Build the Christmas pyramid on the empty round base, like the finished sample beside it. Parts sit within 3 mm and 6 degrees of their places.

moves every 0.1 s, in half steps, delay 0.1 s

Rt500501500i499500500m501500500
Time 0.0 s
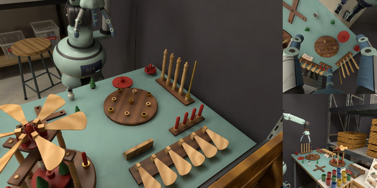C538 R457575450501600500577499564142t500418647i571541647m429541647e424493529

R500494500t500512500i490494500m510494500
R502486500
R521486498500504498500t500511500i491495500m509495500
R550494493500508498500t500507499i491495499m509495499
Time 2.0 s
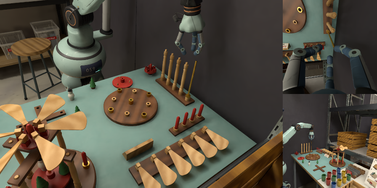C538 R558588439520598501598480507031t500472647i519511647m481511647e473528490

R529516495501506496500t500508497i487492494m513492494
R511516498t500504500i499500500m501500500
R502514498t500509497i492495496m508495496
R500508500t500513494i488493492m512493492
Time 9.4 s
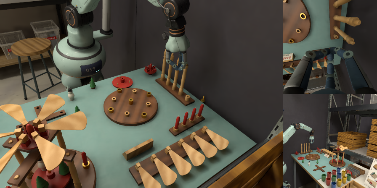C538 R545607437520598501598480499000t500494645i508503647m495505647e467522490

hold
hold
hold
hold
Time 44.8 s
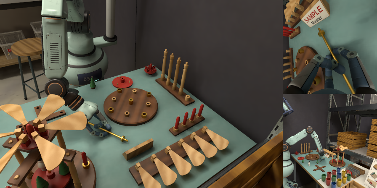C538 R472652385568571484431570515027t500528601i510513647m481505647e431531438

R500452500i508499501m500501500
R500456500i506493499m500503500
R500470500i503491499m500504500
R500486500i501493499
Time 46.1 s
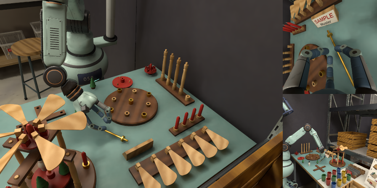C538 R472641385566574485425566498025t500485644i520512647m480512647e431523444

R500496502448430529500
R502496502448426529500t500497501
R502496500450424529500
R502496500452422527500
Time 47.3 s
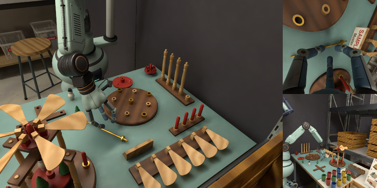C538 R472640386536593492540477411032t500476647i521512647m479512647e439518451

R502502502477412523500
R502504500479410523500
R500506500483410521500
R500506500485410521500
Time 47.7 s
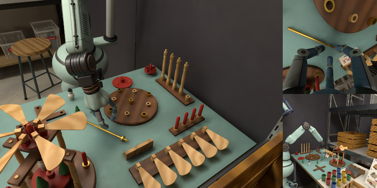C538 R472641386525597494589475461032t500476647i521512647m479512647e441519451

R502506502487410521500
R502506502489410519500
R502504500493410518500
R500504500497418516500
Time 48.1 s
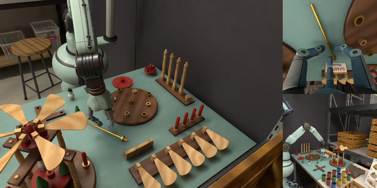C538 R472642387513599497595489528032t500476647i521512647m479512647e445521450

R500504500497428514500
R502504502499442510500
R502502502499456508500
R500502500500470506500
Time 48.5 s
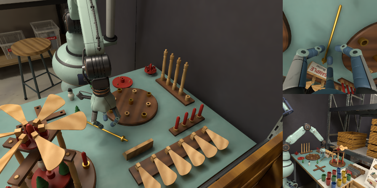C538 R472643387504600500567498574032t500476647i521512647m479512647e447522449

R500502500502478504500
R500502500502486502500
R500500500500492502500
hold
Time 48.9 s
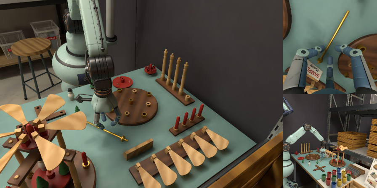C538 R471643387500600501552499585032t500476647i521512647m479512647e448523449

hold
hold
R500508500
R500518502500498500500
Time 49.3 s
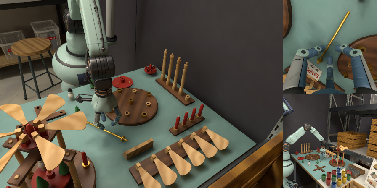C538 R471643387500600500551500586032t500476647i521512647m479512647e448523449

R500530502500496500500
R500538502500496500500
R500534502
R500524502
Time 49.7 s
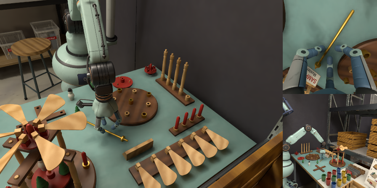C538 R471650388500600500549500587032t500476647i521512647m479512647e449526447

R498516500
R498508500
R500504500
hold
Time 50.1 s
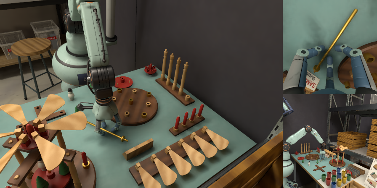C538 R471653388500600500549500587032t500476647i521512647m479512647e450528445

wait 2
Rt500513500i489493500m511493500
R500502500
Rt500512499i489494499m511494499
Rt500508496i489494494m511494494
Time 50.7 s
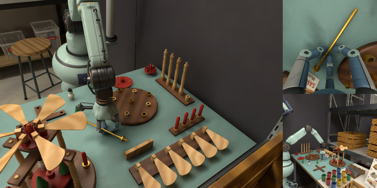C538 R471653388500600500549500587016t500485647i515508648m485508648e450528445

Rt500514491i482489487m517490488
Rt500516490i482488486m517488487
Rt500516490i484489487m515489488
Rt500521487i480486483m520486483
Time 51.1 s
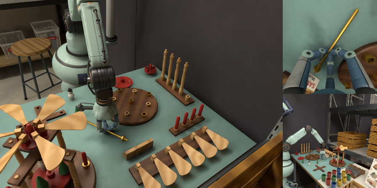C538 R471653388500600500549500587002t500488646i506505643m494505643e450528445

Rt500523485i478485480m522485480
Rt500525484i476484479m524484479
R500498500
R500492500i476484478
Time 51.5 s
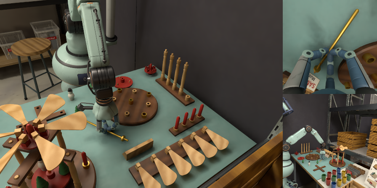C538 R471653388500600500549500587001t500489645i505505643m495505643e450528445

R500486500t500518488i479485482m520486483
R500480500t500514492i484487487m516488487
R500476500t500507496i487488489m513489489
R500480500t500508496i486488489m514488489
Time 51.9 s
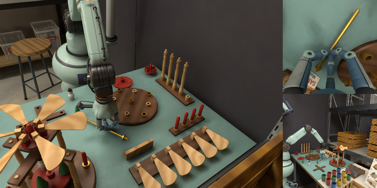C538 R471651388500600500549500587000t500495642i505507644m495507644e449527446

R500488500t500509495i484487487m515487487
Rt500510495m516487487
Rt500511494i483486486m517486486
Ri482486485m518486485
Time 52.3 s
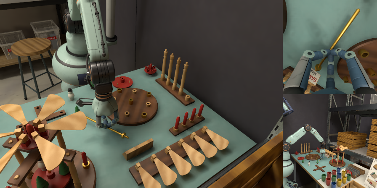C538 R471648388500600500549500587000t500495642i505507644m495507644e449525447

Rt500512493i481485484m519485484
Rt500513492i480485483m520485483
Rt500514492i479484482m520485482
R500500500t500512493i481485484m519486484
R500508500t500510495i484487487m516487487
R500516500t500508496i487489489m513489489
R500520500t500506497i488490491m511490491
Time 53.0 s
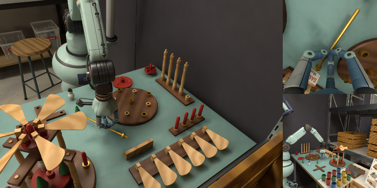C538 R471649388500600500549500587000t500495642i505507644m495507644e449526447

R500518500t500505498i490490492m510491492
R500512500t500505497i490491492m509491492
Rt500505497i491492493m509492493
Rt500505497m508493494
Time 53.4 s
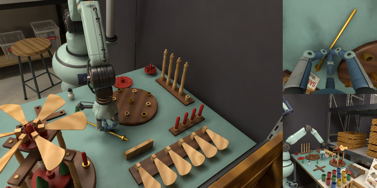C538 R471652388500600500549500587000t500493644i506506644m494506644e450528445

Ri492493494
Rt500496499i505501501m495501501
Ri504500500m496501500
Rt500496499i504501500m496501500
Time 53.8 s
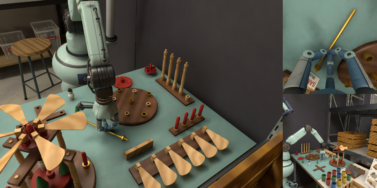C538 R471652388500600500549500587000t500492643i506505644m494505644e450527445

Rt500495500i504502501m496502501
Rt500494501i504502501m495502501
Rt500491503i505503501m495503502
Rt500492503i505502501m495503501
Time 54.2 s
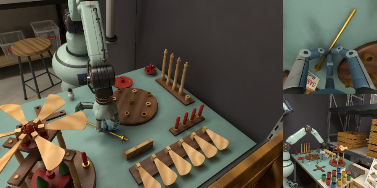C538 R471652388500600500549500587010t500486643i511507645m489507645e450528445

Rt500494503i505503501m495503501
Ri505503501m495503501
Ri505503501m496502501
hold
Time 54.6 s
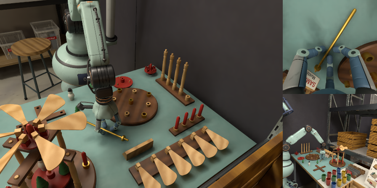C538 R471652388500600500549500587024t500478646i517510646m483510646e450528445

hold
R500504500
R500508500
hold
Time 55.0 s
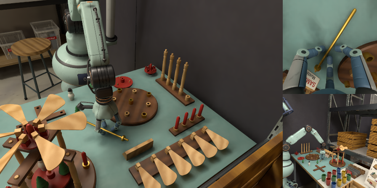C538 R471652388500600500549500587029t500477646i520511647m481511647e450528445

R500504500
hold
hold
Rm499500500
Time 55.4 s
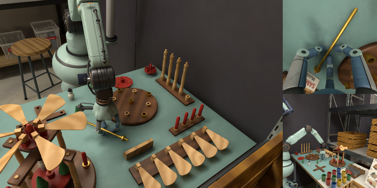C538 R471653388500600500549500587029t500477647i520512647m480511646e450528445

Rm499501500
Rm498501501
hold
Rt500505502i496498501
Rm504498501
Rt500506501i496498501
Rt500507500i496497501
Rt500508499i495497500
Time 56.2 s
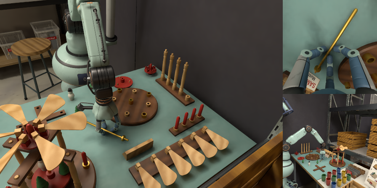C538 R471653388500600500549500587022t500482648i516510648m483510648e450528445

Rt500509498i494497499
Rt500511496i493496498
Rt500511495i493496498
Rt500509494i493495497m501499500
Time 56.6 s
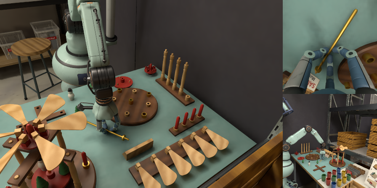C538 R471653388500600500549500587014t500489648i513509648m484510648e450528445

Rt500505495i493493497
Rt500502496i495494497
Rt500501497i497494498
Rt500500499i500495499m499498500
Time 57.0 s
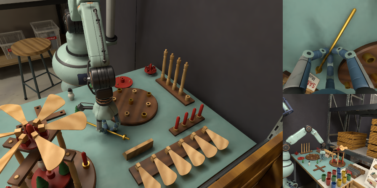C538 R471653388500600500549500587012t500489645i510508647m485510648e450528445

Rt500500501i500496499
R500498500
R500494498
R500490500t500502501i498497499m500499500
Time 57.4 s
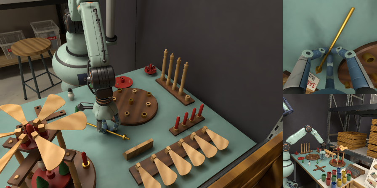C538 R471653388500600500549500587013t500487646i510506647m484509647e450528445

R500488500t500504501i497496498m502499500
R500490500t500504501
R500494500t500501500
Rt500499499
